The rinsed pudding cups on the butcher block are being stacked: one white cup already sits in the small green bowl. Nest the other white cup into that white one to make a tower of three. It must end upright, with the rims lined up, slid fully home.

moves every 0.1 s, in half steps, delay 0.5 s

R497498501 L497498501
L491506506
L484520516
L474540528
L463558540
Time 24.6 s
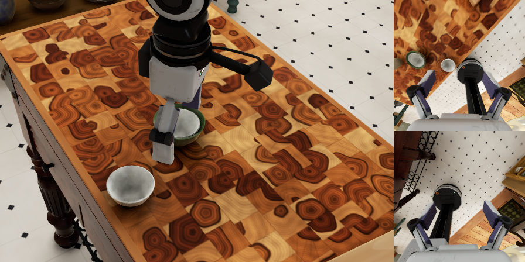C546 R433614252500600500468500405096e362533276 L501615360500600500468500405096e426555385

L457572548
L456576550
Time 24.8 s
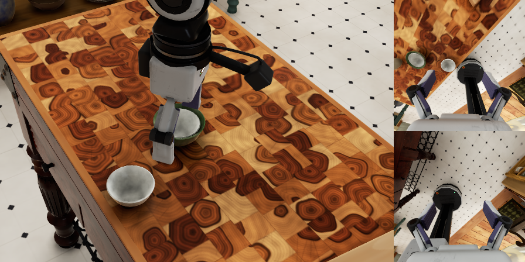C546 R433614252500600500468500405096e362533276 L501615360500600500468500405096e426555386

L456580547
L459582545
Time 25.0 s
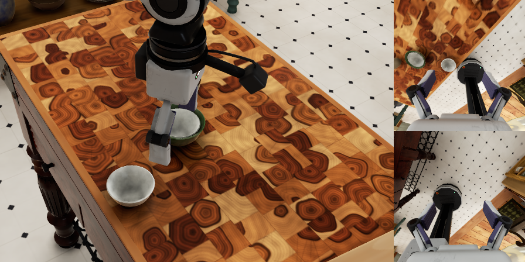C546 R433614252500600501468500405096e362533276 L499618362500600500468500405096e425553386

L462586542
L464588538
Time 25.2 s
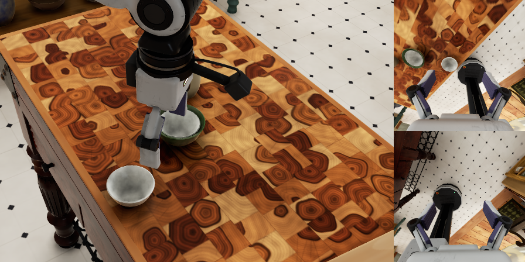C546 R433614252500600501468500405096e362533276 L495624366500600500468500405096e423550389

L467590533
L474590528
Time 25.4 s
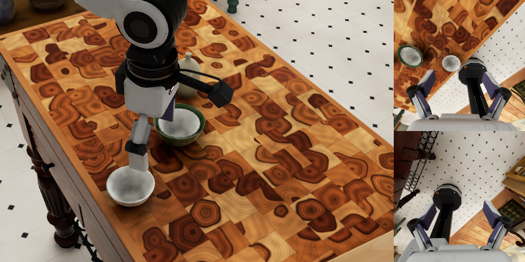C546 R433614252500600501468500405096e362533276 L491633371500600500468500405096e421548393

L482580519
L489560509
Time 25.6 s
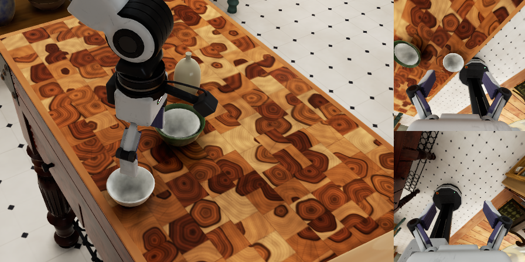C546 R433614252500600501468500405096e363533276 L487641376500600500468500405096e421547396

L493534503
L494512501
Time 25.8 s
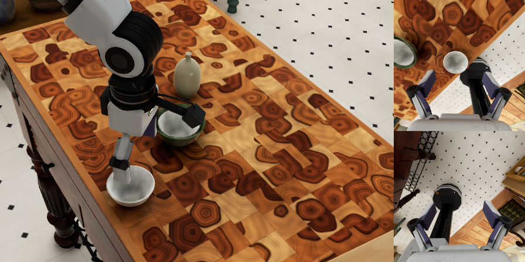C546 R433614252500600501468500405096e363533276 L484651379500600500468500405096e423548399

hold
hold
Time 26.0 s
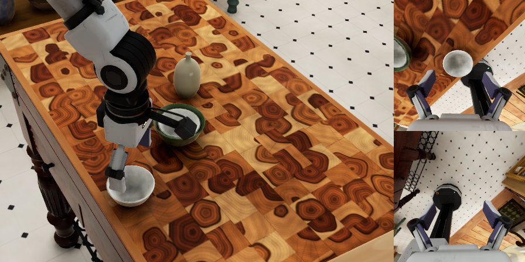C546 R433614252500600501468500405096e363533276 L482660382500600500468500405096e426551400

hold
hold
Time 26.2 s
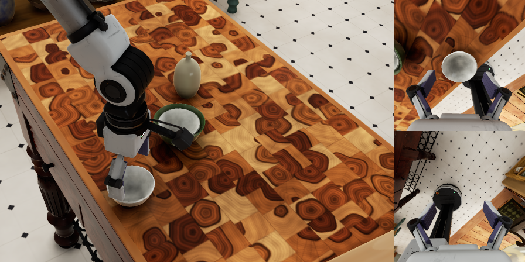C546 R434614252500600500468500405096e363533276 L481666383500600500468500405096e429554401

hold
hold
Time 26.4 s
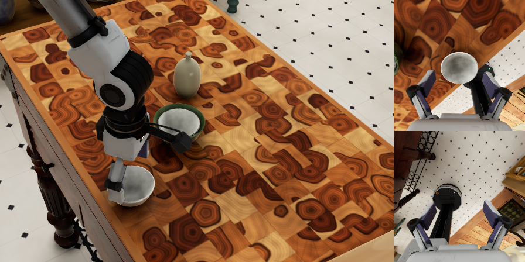C546 R434614252500600500468500405096e362533276 L481667383500600500468500405096e429555401

hold
L498506499
L498516499
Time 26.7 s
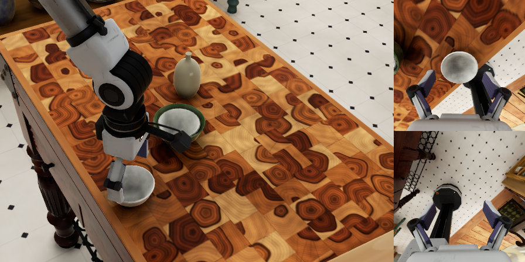C546 R433614252500600500468500405096e362533276 L481667383500600500468500405096e429555401

L498522499
L497522501
L497512501501500498500
hold
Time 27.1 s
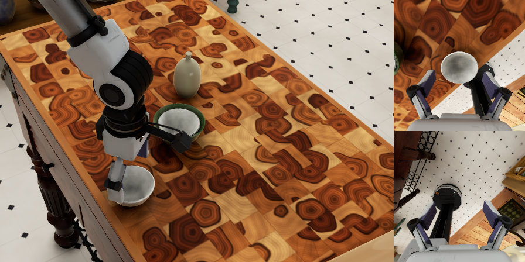C546 R433614252500600500468500405096e363533276 L481667383500600500468500405096e429555401

hold
L497498501500500500482
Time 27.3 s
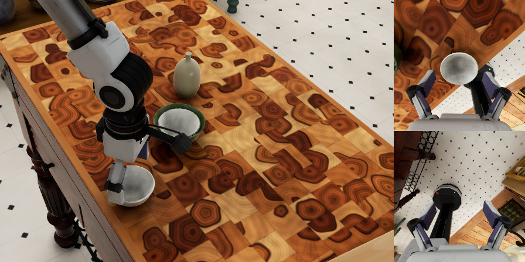C546 R433614252500600500468500405096e362533276 L481668383500600500468500405096e430556400

hold
hold
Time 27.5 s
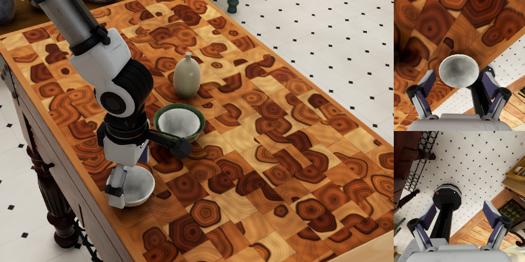C546 R434614252500600500468500405096e363533276 L481671383500600500468500405096e431557400

hold
hold
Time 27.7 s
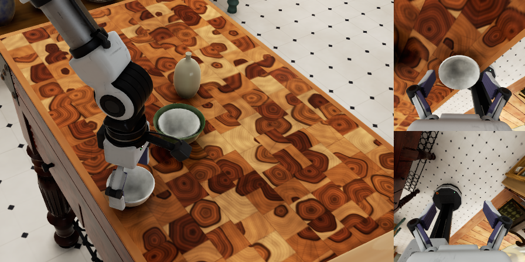C546 R434614252500600500468500405096e362533276 L481672383500600500468500405096e431558399

hold
hold
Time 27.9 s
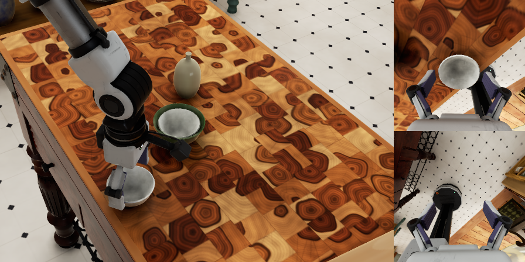C546 R433614252500600500468500405096e362533276 L481671383500600500468500405096e431558399

L497498501500500500492
hold
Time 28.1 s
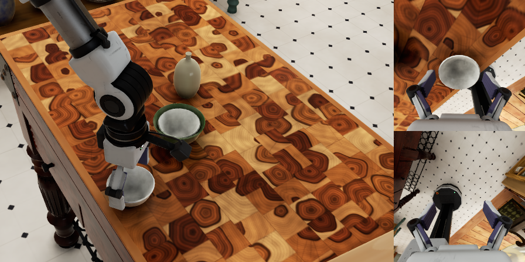C546 R433614252500600500468500405096e362533276 L481672383500600500468500405096e431558399

hold
L498484499
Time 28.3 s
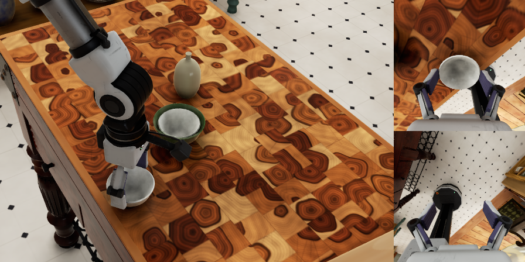C546 R433614252500600500468500405096e362533276 L481672383500600500468501405085e431558399

L499466502500498500500
L503440507498496499500
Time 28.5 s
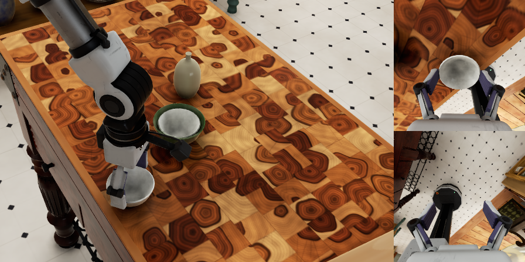C546 R433614252500600500468500405096e362533276 L481672383500600500468501405084e431558399

L506426519500494500500
L521430544500492500500
L534448567500490500500
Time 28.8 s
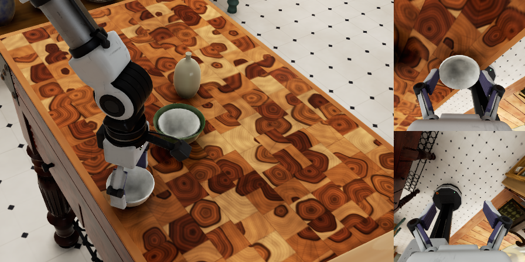C546 R433614252500600500468500405096e362533276 L481671383500600500468501405084e431558399

L544470581500488500500
L547484588502486501500
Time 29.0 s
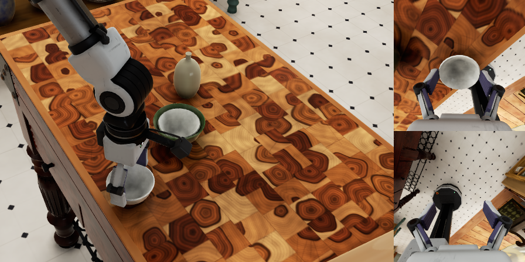C546 R434614252500600500468500405096e362533276 L481669383500600500468500405084e430556400

L547494590503482499500
L547498588501480498500
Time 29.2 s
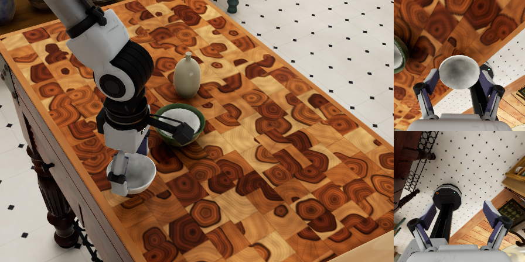C546 R433614252500600501468500405096e362533276 L482661384500600500470500405084e427552403

L543504583501480498500
L539508578503482499500
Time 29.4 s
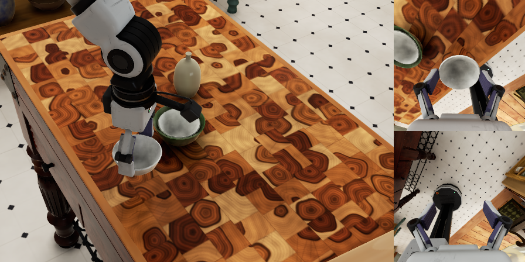C546 R433614252500600501468501405096e362533276 L485656390500600499473499404084e427551410

L528514558503484499500
L518516537503488499500
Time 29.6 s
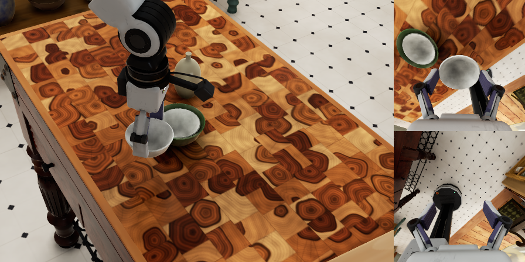C546 R434614252500600501468500405096e363533276 L490654399500600499478499402084e428553417

R497500498 L509510516
hold
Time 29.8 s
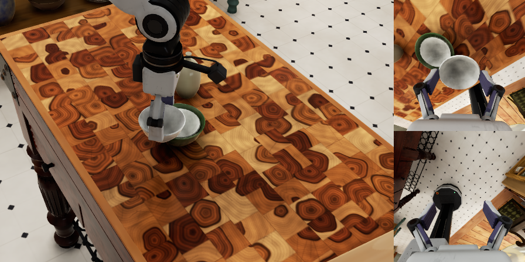C546 R434614252500600500468500405096e363533276 L495654408500600499485499401084e430557424

hold
hold
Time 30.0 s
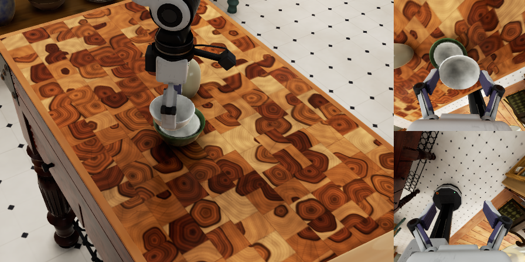C546 R433614252500600500468500405096e362533276 L500655416500600499491499400084e432561429

L496498499
L496504499
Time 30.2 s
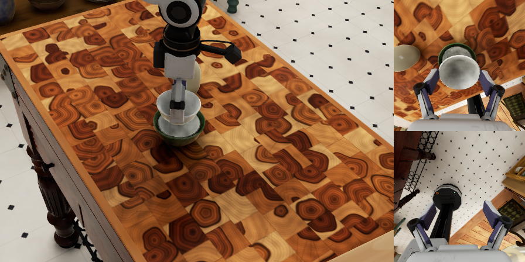C546 R434614252500600500468500405096e362533276 L502657421499600499496499400084e433564430

L496514499
L496524499
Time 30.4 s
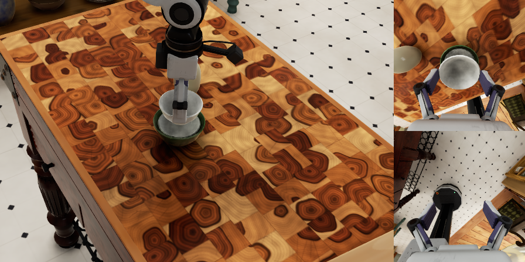C546 R434614252500600500468500405096e362533276 L503657421500600500497500400084e433564431

L496532499
L496532499
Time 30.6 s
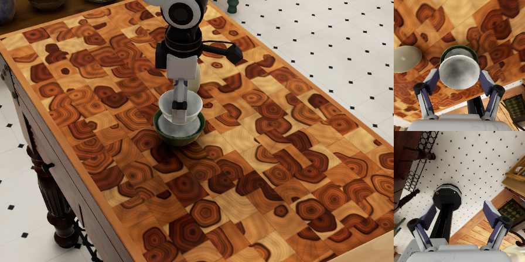C546 R433614252500600500468500405096e362533276 L502657421500600500496500400084e433564431

L496528499
L496520499
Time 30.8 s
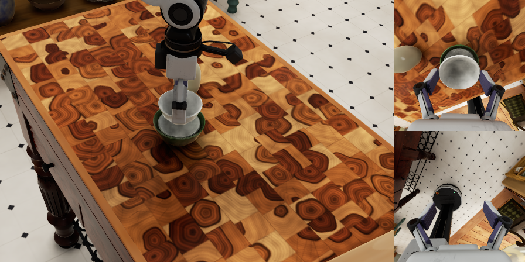C546 R434614252500600500468500405096e363533276 L502658421500600500496500400084e433564431

L497514498
L497508498
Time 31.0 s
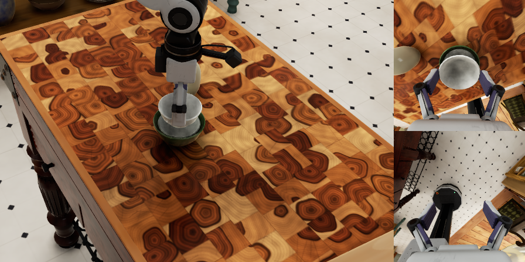C546 R434614252500600500468500405096e363533276 L502660422500600500496500400084e434566431

hold
hold
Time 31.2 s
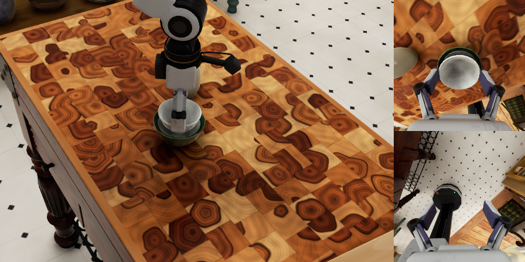C546 R434614252500600500468500405096e362533276 L502664422500600500496500400084e435567430

L497508501500500500500
hold
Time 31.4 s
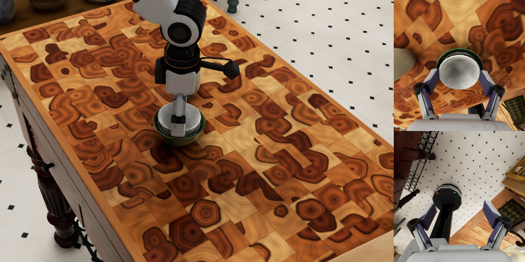C546 R434614252500600500468500405096e362533276 L502667422500600500496500400084e436569430

L497506501
L497500501
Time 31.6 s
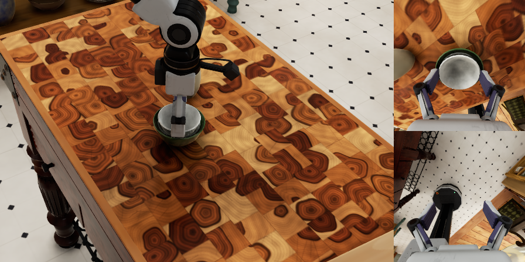C546 R433614252500600500468500405096e363533276 L502667421500600500496500400084e436569430

L497494501500504500500
L497492501500516500500
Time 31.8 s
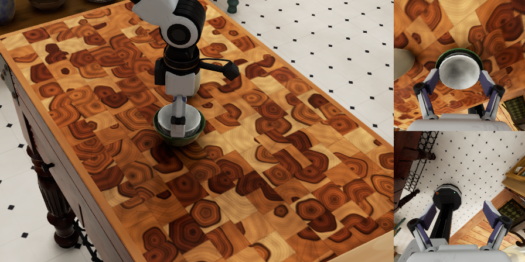C546 R433614252500600500468500405096e363533276 L502667421500600500497500400084e436569430

L496492499500530500500
L496494499500536500500
L497498498501536498500
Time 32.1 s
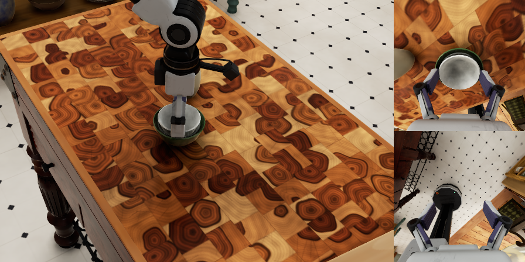C546 R433614252500600500468500405096e363533276 L502667421500600500497500400084e436569430

L497504498501524498500
L497510498500512500500
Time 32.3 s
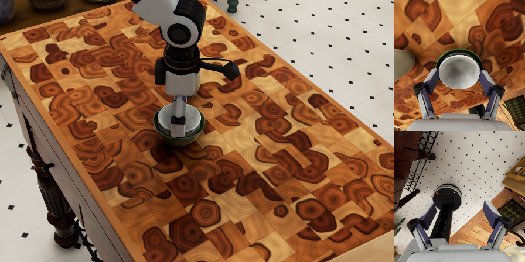C546 R434614252500600500468500405096e363534276 L502666422500600500494500400084e436569430

L498508499500504500500
hold
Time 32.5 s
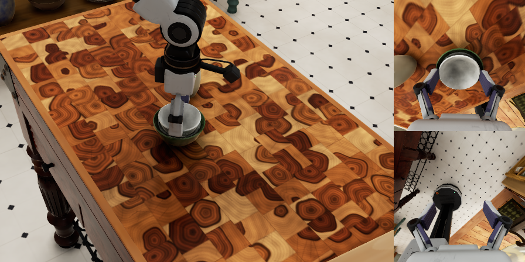C546 R434614252500600500468500405096e363533276 L502666422500600500482500402084e436568430

L496498499
hold
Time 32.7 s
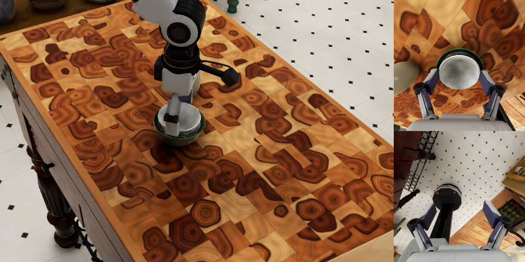C546 R433614252500600500468500405096e362533276 L502666422500600500471500404084e436568430

hold
hold
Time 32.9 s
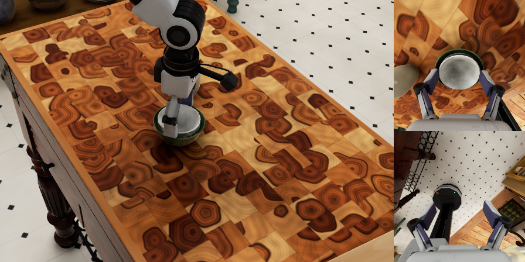C546 R434614252500600500468500405096e362533276 L502668421500600500468500405084e436569430

L497498498500500500511
hold
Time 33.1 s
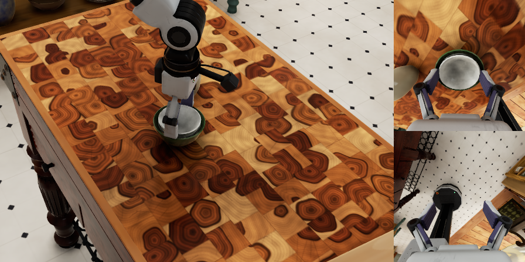C546 R434614252500600500468500405096e363533276 L502668422500600500468500405084e436569430

hold
hold
L497494501
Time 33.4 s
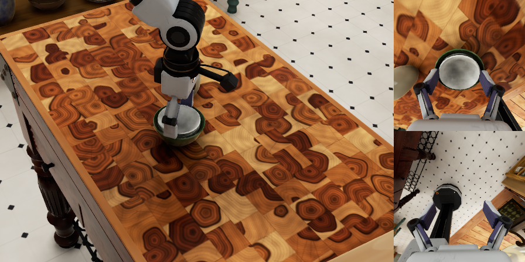C546 R433614252500600500468500405096e363533276 L502668422500600500468500405084e436569430

L496476499
L488454499
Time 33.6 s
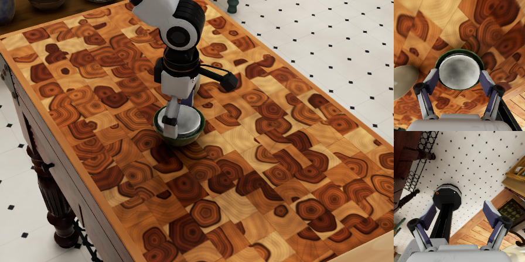C546 R434614252500600500468500405096e363533276 L502668422500600500468500405088e436569430

L473426496
L459410496
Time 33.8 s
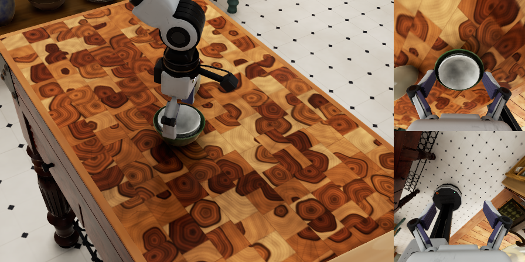C546 R434614252500600500468500405096e363533276 L502668421500600500468500405096e436569430

L453414494
L456434497
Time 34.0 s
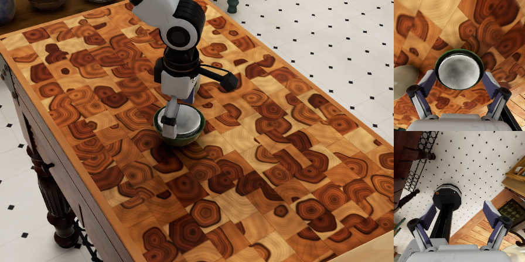C546 R434614252500600500468500405096e363533276 L502667422500600500468500405096e436569430

L472464498
hold
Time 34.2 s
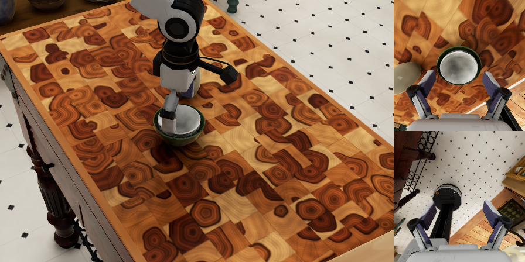C546 R434614252500600500468500405096e362533276 L501662421500600500468500405096e435566431

hold
hold
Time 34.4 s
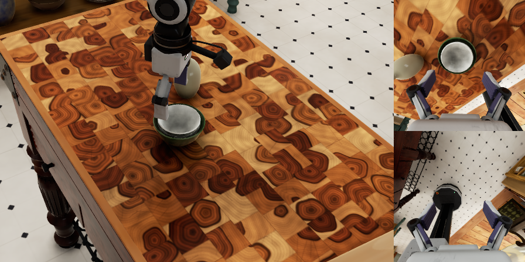C546 R434614252500600500468500405096e362533276 L497653421501600500468500405096e430560433

hold
hold
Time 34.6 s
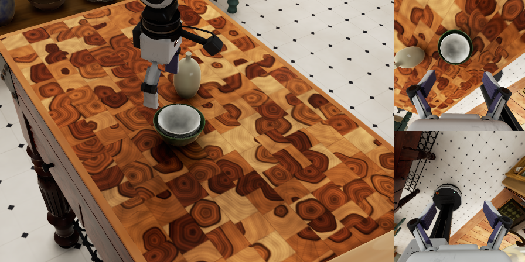C546 R433614252500600500468500405096e363533276 L493647421501600500468500405095e425555436

hold
L494496498
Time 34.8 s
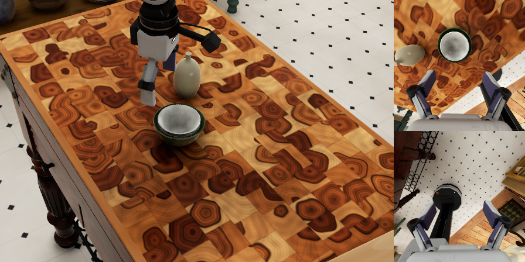C546 R433614252500600500468500405096e363533276 L492647421501600500468500405095e424554436

hold
hold
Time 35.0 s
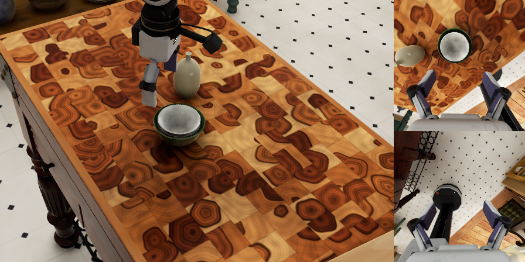C546 R434614252500600500468500405096e363533276 L493647421500600500468500405096e424554436

hold
hold
